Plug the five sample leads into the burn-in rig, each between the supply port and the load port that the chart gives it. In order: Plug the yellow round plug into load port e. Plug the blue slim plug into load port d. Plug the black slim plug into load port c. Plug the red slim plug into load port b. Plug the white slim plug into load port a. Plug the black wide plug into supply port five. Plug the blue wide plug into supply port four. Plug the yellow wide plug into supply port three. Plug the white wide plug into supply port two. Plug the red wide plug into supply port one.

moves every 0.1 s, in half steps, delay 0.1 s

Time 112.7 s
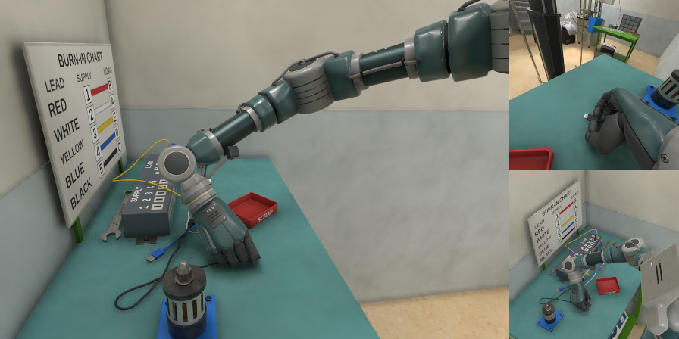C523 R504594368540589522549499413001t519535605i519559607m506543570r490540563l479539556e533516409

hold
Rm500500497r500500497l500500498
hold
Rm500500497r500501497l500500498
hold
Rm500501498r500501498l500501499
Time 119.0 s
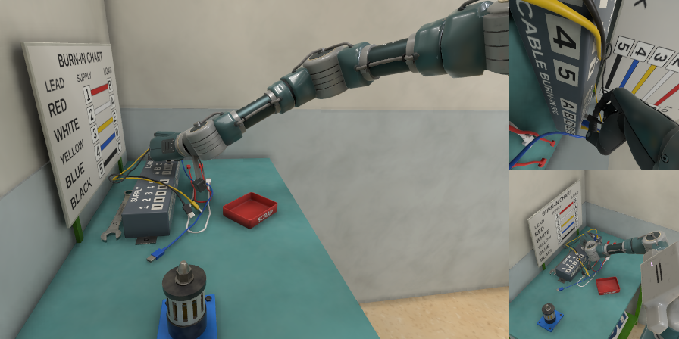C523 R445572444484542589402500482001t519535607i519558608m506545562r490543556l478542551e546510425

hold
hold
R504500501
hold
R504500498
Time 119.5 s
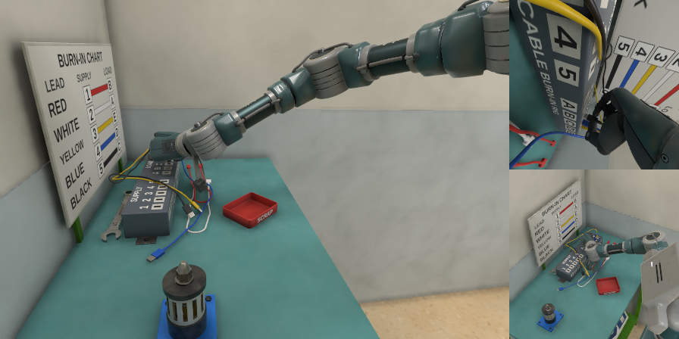C523 R445573444484542589402500482001t519535606i519558608m506545562r490543556l478542551e546510425

R503502497
R503504497
R501504498
R503504500t501508496m500500501
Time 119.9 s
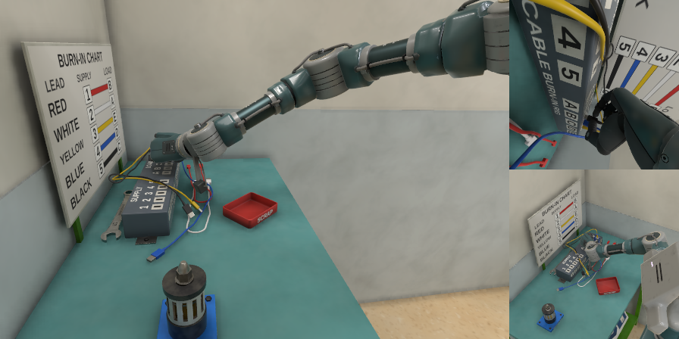C523 R445573444484542589402500482001t519535606i519558608m506545562r490543556l478542551e546510425

R503504500t501510495i501491495
R503504500t502512494i502490494
Rt502513492i502488493
Rt502515491i502487492
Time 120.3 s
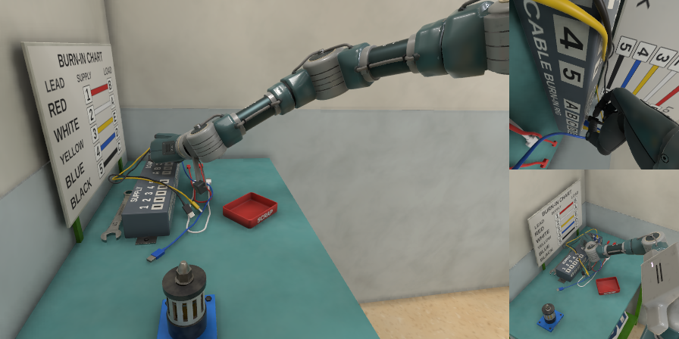C523 R445574444484542589402500482001t519535607i520558608m506545563r490543556l478542551e546511425

Rt502516490i502485490
hold
Rt503517490i500484489
Ri502484490
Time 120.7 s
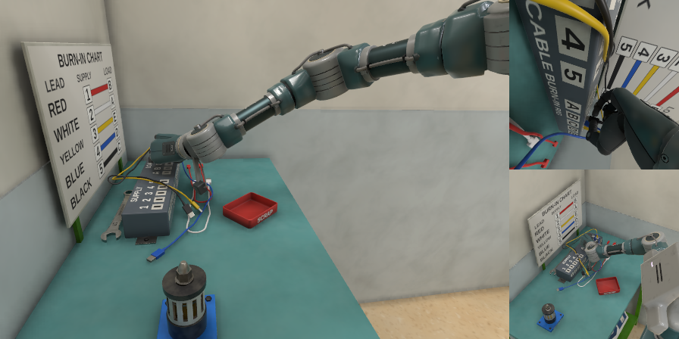C523 R445574444484542589402500482001t518535606i520558608m506545563r490543556l478542551e546511425

Rt503515492i501486492
Rt503516490i502486491
R504496498t502515491i502487492
R504492498t503517489i500485490
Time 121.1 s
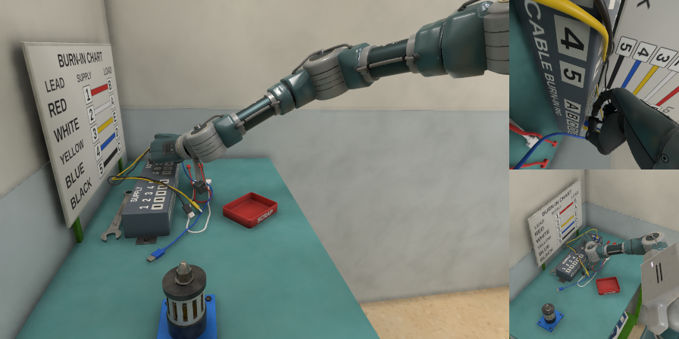C523 R445574444484542589402500482001t519536607i522557608m506545563r490543556l478542551e546511425

R503486500
R500486497t502512492i501489494m500500499
Rt501509495i501493497
R500498497
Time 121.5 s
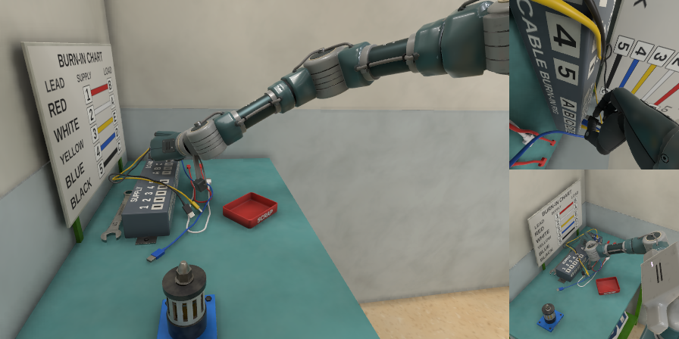C523 R445572444484542589402500482001t521535607i518557608m506545562r490543556l478542551e546510426

hold
R501502498
hold
R503504497
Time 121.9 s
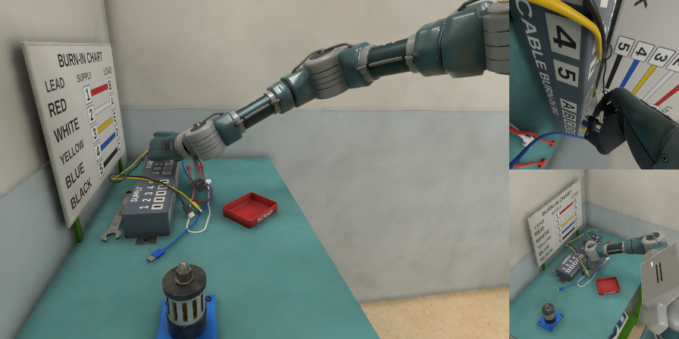C523 R444573444484542589402500482001t521535607i518558608m506545562r490543556l478542551e546510425

R503504500
R503504500
R503502500
hold
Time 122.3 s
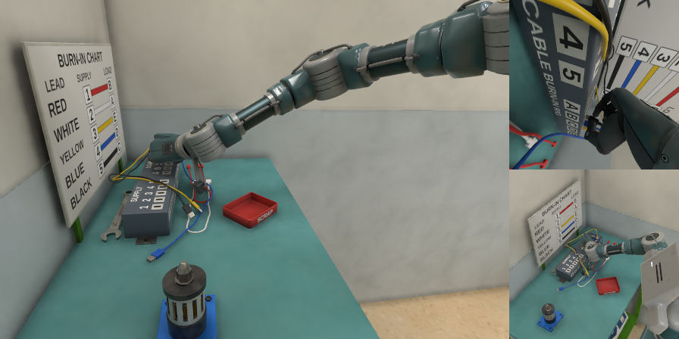C523 R444574444484542589402500482001t520535607i518558608m506545562r490543556l478542551e546511425

Rt500510494i502491495m500500501
Rt500512493i502490494
R503500497t500513492i502488493
Rt501515491i503486492
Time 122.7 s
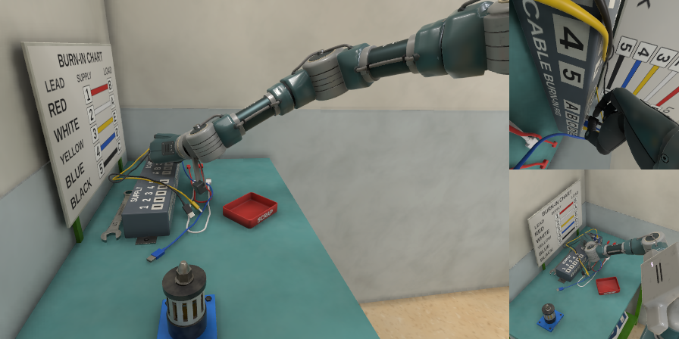C523 R444574444484542589402500482001t520535607i518558608m506545563r490543556l478542551e546511425

Rt501517489i504485490
Rt501518488i504484489
R503502497t501521485i504480486
R503506497t502522485i505480486
R503508497i505479485
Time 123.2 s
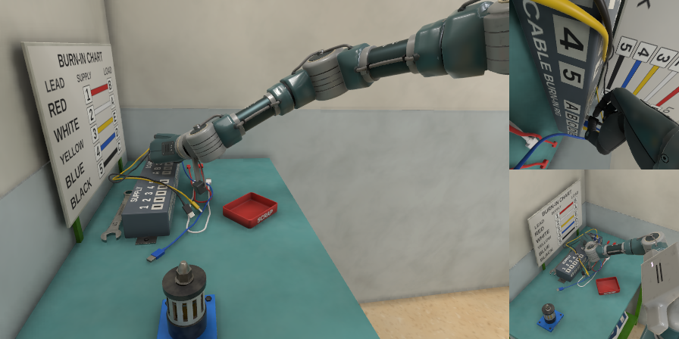C523 R444574444484542589402500482001t520535607i518558608m506545563r490543556l478542551e546511425

R503512497
R503514497498500499500
R504514498
R506514499
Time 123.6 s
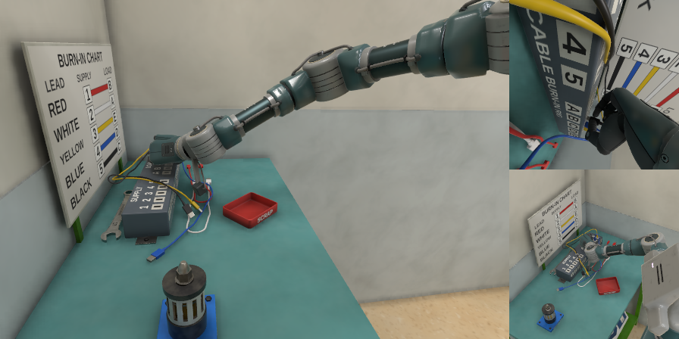C523 R444575444484542589402500482001t519535607i518558608m506545563r490543556l478542551e545512424

R506514499
R506512502
Rt502523485
hold
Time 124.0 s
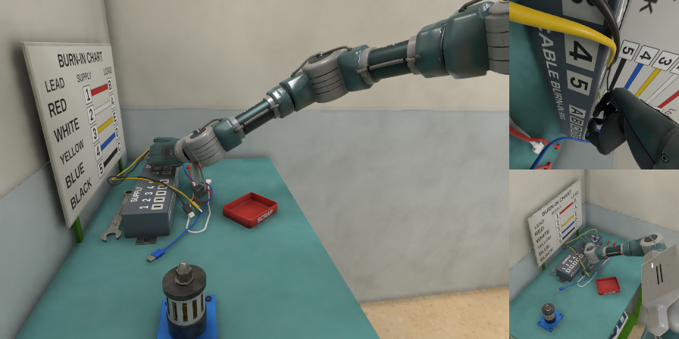C523 R444576443484543589402500482001t519536607i518558608m506545563r490543556l478542551e545512424

R505506504
hold
hold
R505504504t502522485i505479485r500500501
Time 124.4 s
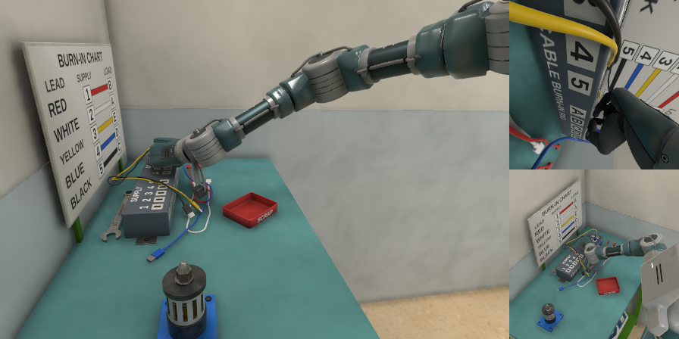C523 R444576443484543589402500482001t519536607i518558609m506545563r490543556l478542551e545512424

R505502504t500515491i503486491m500499503r500498502l500499501
Rt499503498i501497497m500500506r500498506l501498506
R506500505t499496501i500504499m500499510l501498505
R505492507497500500500t499495501i499505499m500499508r500499505l501499507
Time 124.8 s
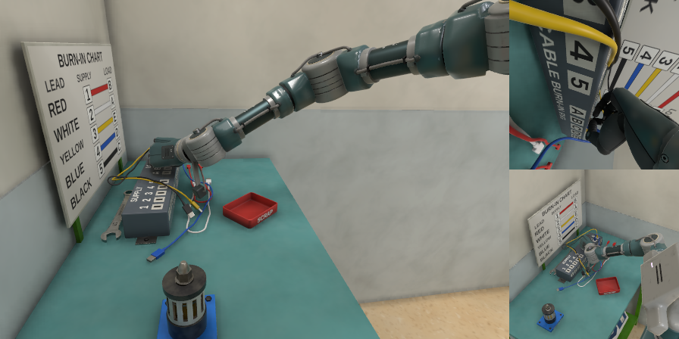C523 R444576443484543589402500482001t518536607i518558609m506544566r490541558l478540553e545512424

R501482506494500501500t499494501i499505500m500499504r500500502
R498468506493500499500t499497499i499502500m500500502r500500502l500500502
R498462506493500499500t500500499r500500502l500500501
R499472502i500499500r500500502
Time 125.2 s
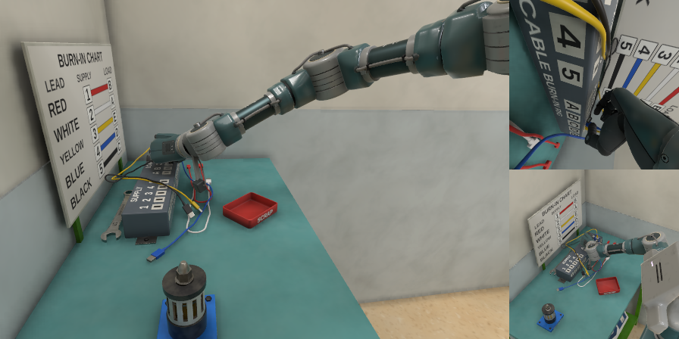C523 R444574445484546587402500482008t517530607i518563608m506543573r490541563l479539559e547510426

Rr500500502
R501498498
hold
hold
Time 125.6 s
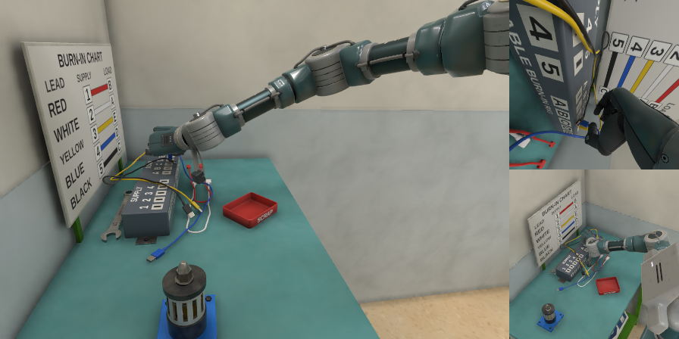C523 R444571445484547587402500482007t517531606i518563608m506543574r490541565l479539560e547509427

hold
hold
hold
hold
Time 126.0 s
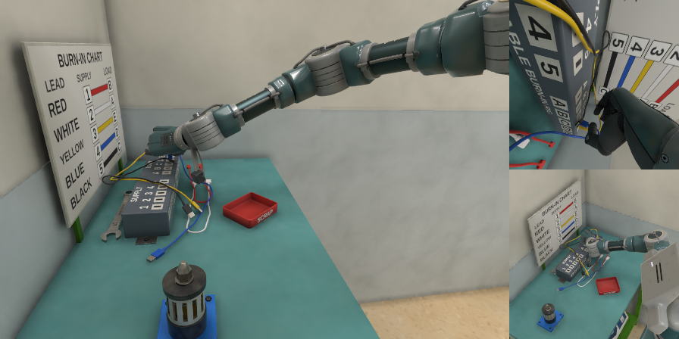C523 R444571445484547587402500482007t517531606i518563608m506543574r490541566l479539560e547509426

hold
R504496495t500498500i500502500
R503492490
R504488483
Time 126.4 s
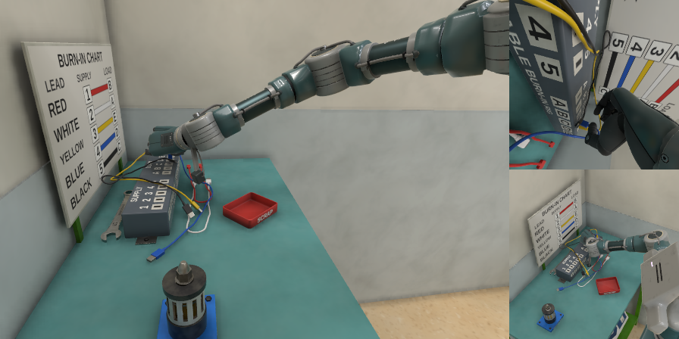C523 R444571445484547587402500482007t517531606i518563608m506543574r490541566l479539560e547509427

R506486477
R505484481492506501500
R502484488482512503500
R501482493473516504500
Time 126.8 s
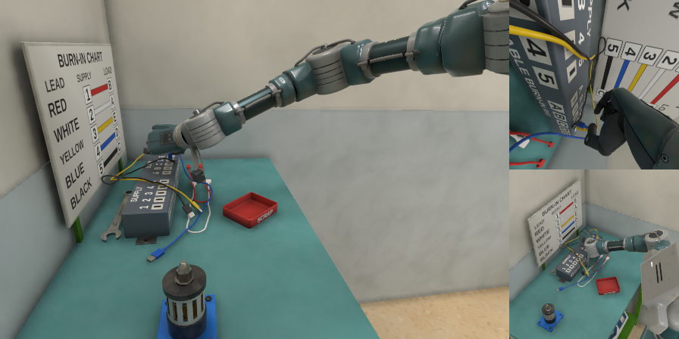C523 R445568442485549586401499484010t517529606i518565608m506543574r490541566l479539560e547508427

R502480491471518504500e497482500
R504478493469518503500
R502478491468518504500
R504480493468520504500
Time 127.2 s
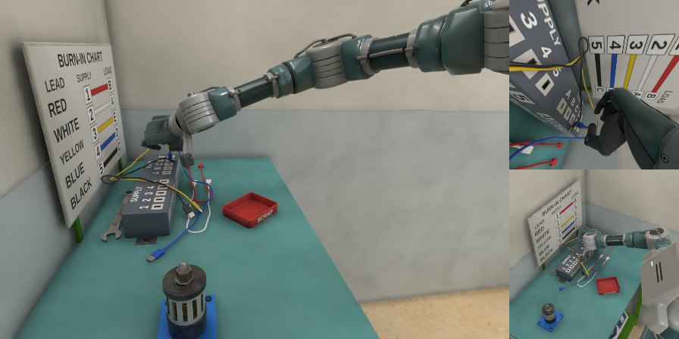C523 R445565440494566575400495497010t517529606i518565608m506543574r490541566l479539560e547505427

R504480493468520504500
R504480493468520504500
R504480493468518504500
R504480493468518504500
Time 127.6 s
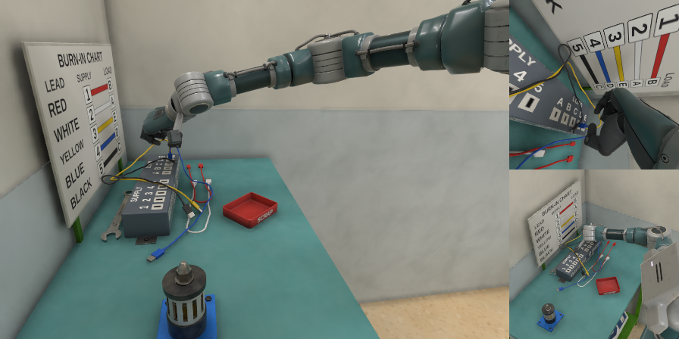C523 R445562438501581558401493513010t517529606i518565608m506543574r490541566l479539560e547503428

R502480494471520504500
R504480493471520504500
R504482493468518504500
R505482494468518504500
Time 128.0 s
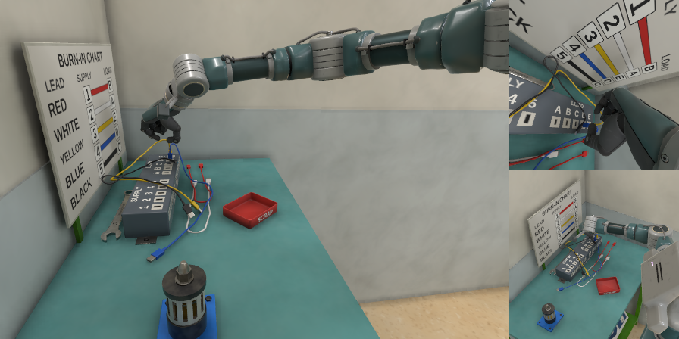C523 R446559436506594535405495529010t517529606i518565608m506543574r490541566l479539560e548502428

R504482495471518504500
R504486495476514504500
R504490495483510502500
R504494495490506502500
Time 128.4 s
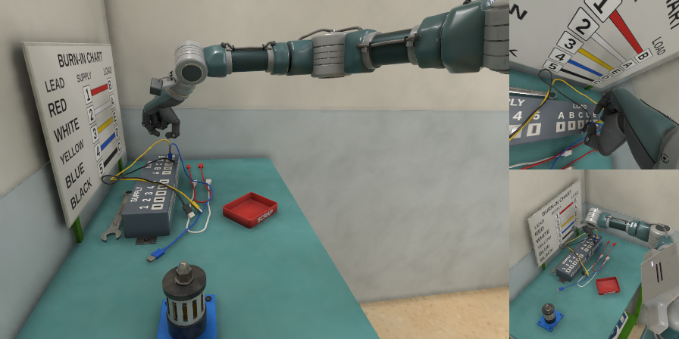C523 R446556434506599515409500541010t517529606i518565608m506543574r490541566l479539560e548501429

R503496497
R504498498500500500500
hold
hold
R503498497
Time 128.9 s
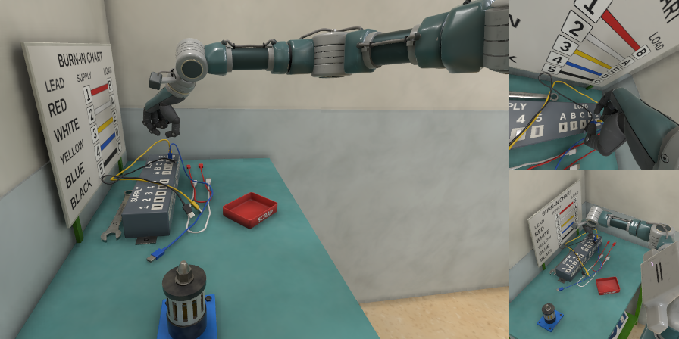C523 R446556434506599512409501542010t517529606i518565608m506543574r490541566l479539560e548501429

R502498494 B500498500
R504498493 B500497500
R503498490 B500495500
R505498488 B500494500
R506498484 B500493500
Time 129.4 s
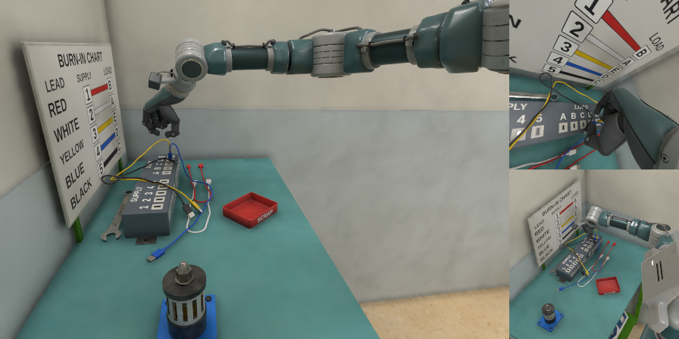C523 R446556434506599512409501542010t517529606i518565608m506543574r490541566l479539560e548501430

R507498482 B500492500
R507498480 B500491500
R506498477 B500490500
R505498475 B500489500
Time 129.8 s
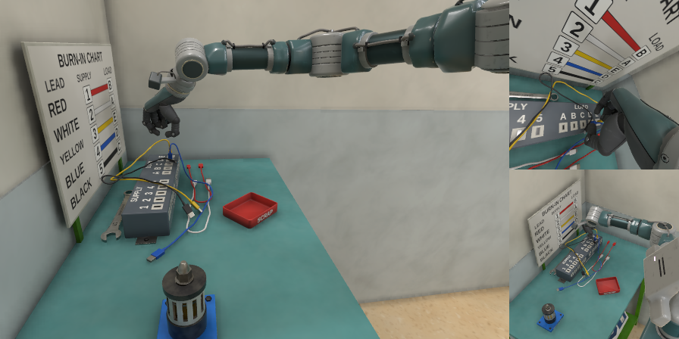C523 R446556434506599512409500542010t517529606i518565608m506543574r490541566l479539560e547501434

R506498474 B500488500
R507498472 B500487500
R507498470e497498497 B499486500
R507498467e491496495 B499485500
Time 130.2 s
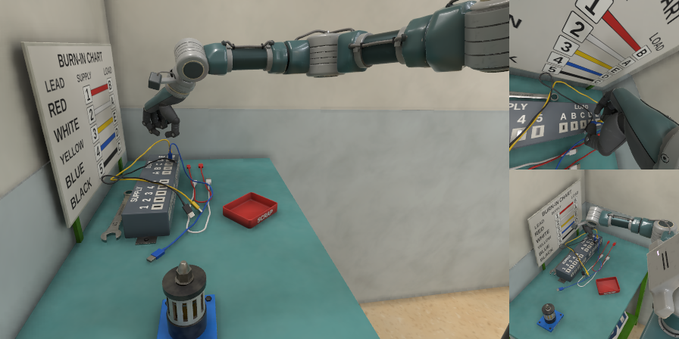C523 R446556434506599512409500542010t517529606i518565608m506543574r490541566l479539560e546501440

R507498467 B500485500
R508498465 B500484499
R507498464 B500484499
R508498465 B500483500
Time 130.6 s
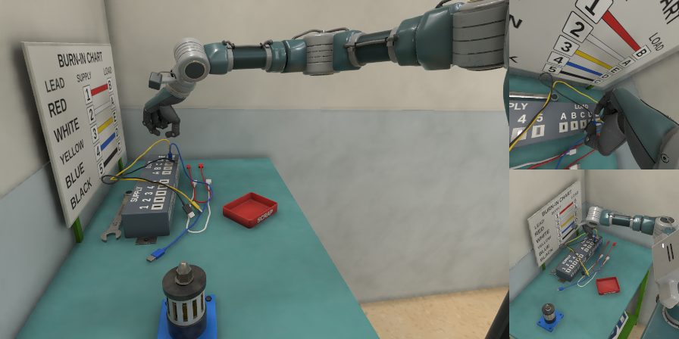C523 R446556434506599512409500543010t517529606i518565608m506543574r490541566l479539560e545501444

R510498464 B500483500
R508498462 B500482500
R510498464 B500482500
R510498464 B500482500
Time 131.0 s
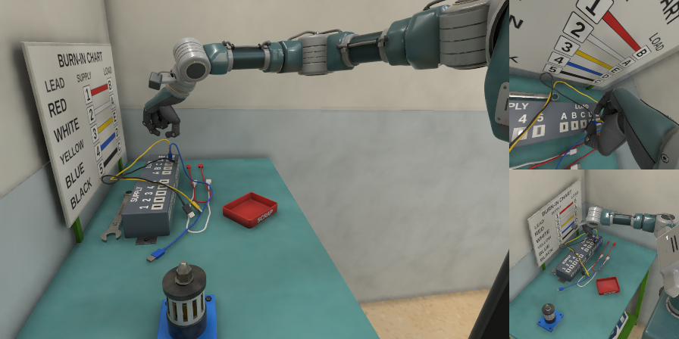C523 R446556434506599512410500543010t517529606i518565608m506543574r490541566l479539560e543502450

R508498462 B500483500
R508498462 B500483500
R508498462 B500483500
R508498465 B500483500
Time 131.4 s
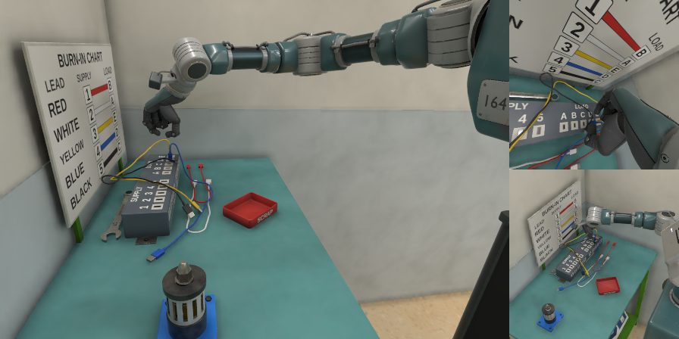C523 R446556433506599512410500543010t517529606i518565608m506543574r490541566l479539560e540503456

R508498465 B500484500
R508500465 B500484500
R508500465 B500484500
R507498470e489498491 B500485500
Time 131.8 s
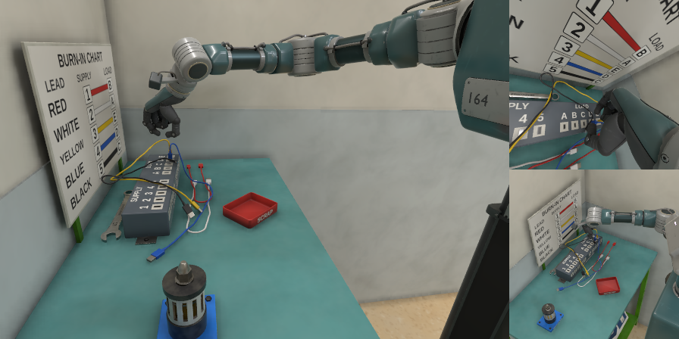C523 R446556433506599512409500543010t517529606i518565608m506543574r490541566l479539560e537504461

R506498471e489496491 B500486499
R506498471 B500487499
R507498472 B500488500
R506498477 B500489500
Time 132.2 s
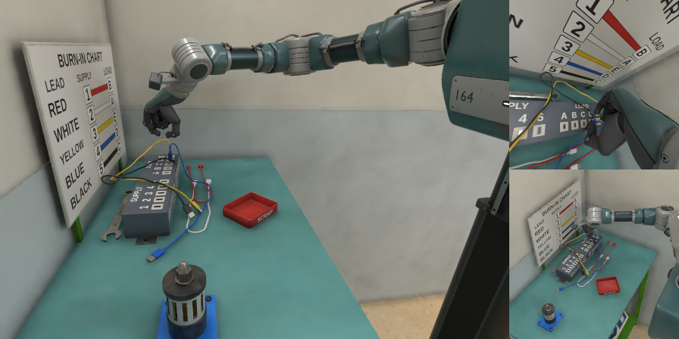C523 R446556434506599512410500543010t517529606i518565608m506543574r490541566l479539560e534503466

R505498478 B500489500
R505498478 B500490500
R505498481 B500492500
R506498484 B500493500
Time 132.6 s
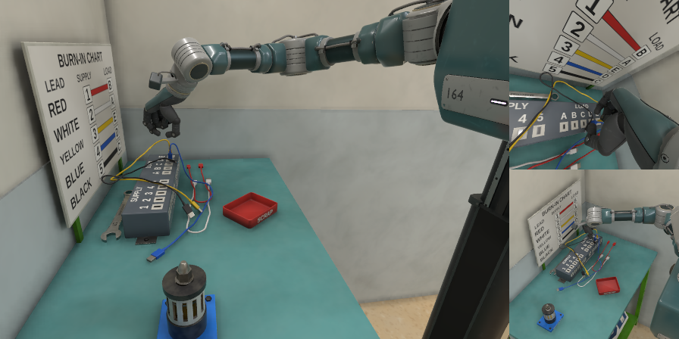C523 R446556434506599512410500543010t517529606i518565608m506543574r490541566l479539560e532504469

R504498485 B500494500
R503498490 B500495500
R502498494
R504498495 B500498500
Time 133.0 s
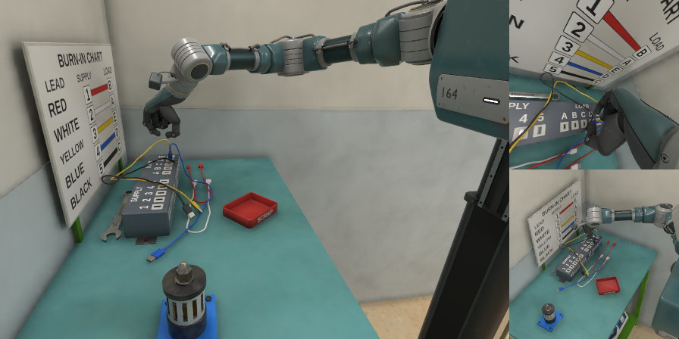C523 R446556434506599512410500543010t517529606i518565608m506543574r490541566l479539560e531504470

hold
R503498497
hold
hold
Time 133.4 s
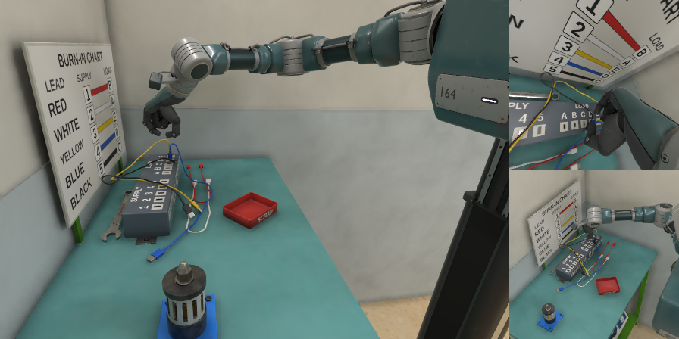C523 R446556434506599512410500543010t517529606i518565608m506543574r490541566l479539560e531504471

R487516513491498505500t500502500i500497500
R470536527480494509500t500504499i500497499m500500499
R461550540473492511500t500502500i500498500m499500500
R457552542471492513500t501503499i501497499m500500499
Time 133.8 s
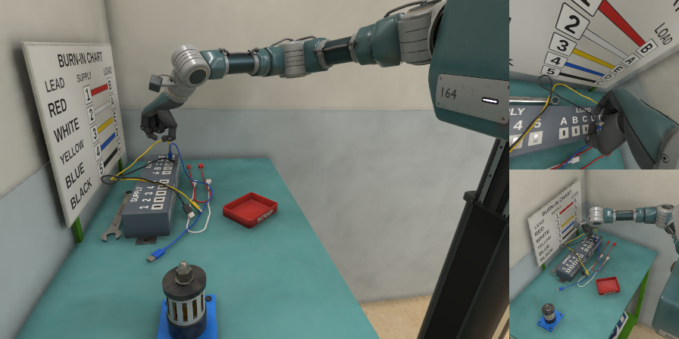C523 R442561437502600503408501540006t517532606i518562607m506543574r490541566l479539560e532506472

R459550539473494514500t501507497i501493497m500500497r500500497l500500497
R466546531478494513500t500499500i500499500m500500501r500499500l501500500
R479540519485496508500i499502501l500500501
R491534508i499504502r500500502
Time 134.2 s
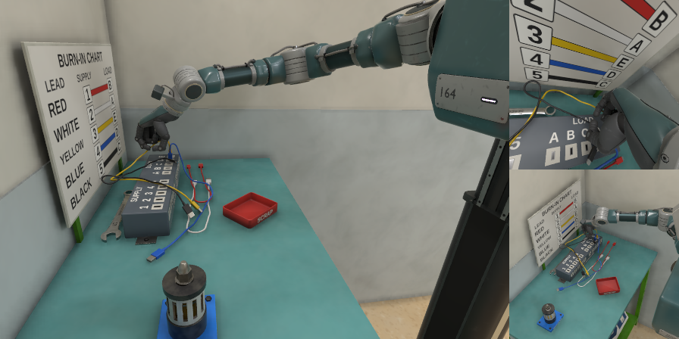C523 R433572444495599486406500535001t518535605i518559606m506543573r490540565l479539559e535510473

R499526502497500503500
R503522500
R503516500
R504512498l501500500
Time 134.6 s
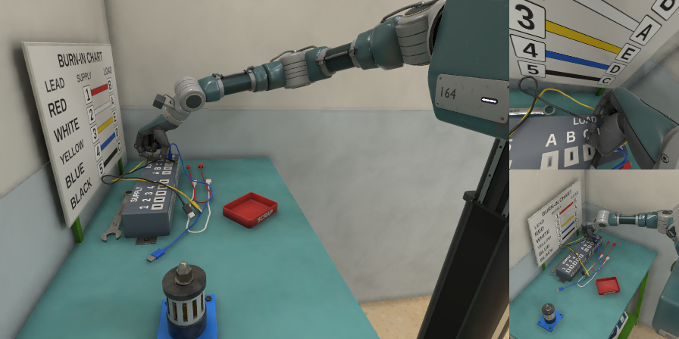C523 R432577444494598483406500535006t518532606i518562608m506543575r490540566l478539560e535512473

R503510497
R503510497
hold
hold
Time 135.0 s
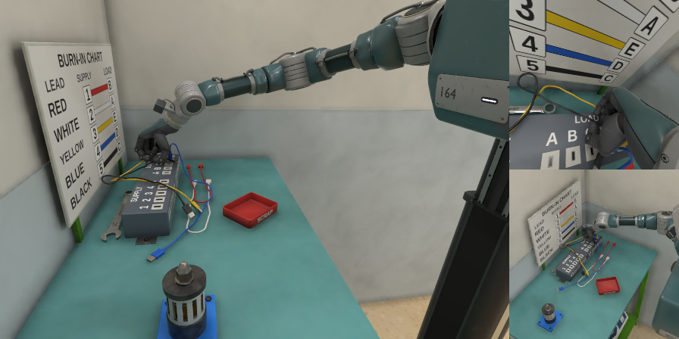C523 R432580444494598484406500535006t518532606i518562608m506543575r490540566l479539560e535514472

R503498500
hold
Rt500502500i500497500
R501500498t500505500i501495500
R501502498
R503504497i501495500
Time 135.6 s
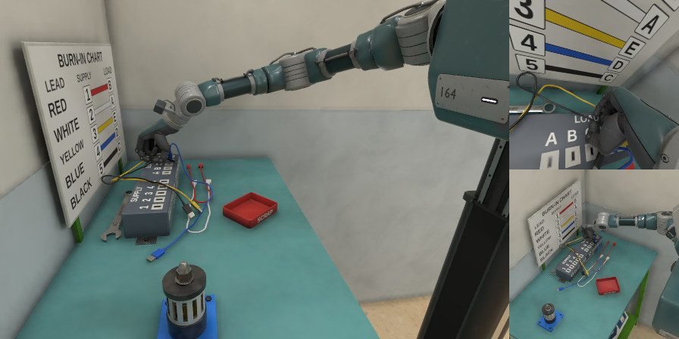C523 R432580444494598484406500535000t518535606i519558608m506543575r490540566l479539560e535514472

Ri500495500
R504504498
Rt500502501i500496500
Ri501496500
